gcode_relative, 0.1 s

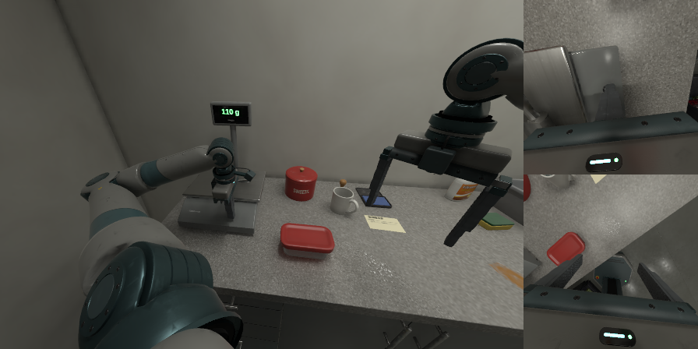R 511 103 270, 0 0 -100, 0 -100 0, 128. L 314 526 74, 6 7 -100, -70 -70 -9, 0. Camera 108 74 529, 53 68 -51, 79 -61 0

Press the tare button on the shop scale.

T2 G91 G1 X0.1 Y0.0 Z0.0
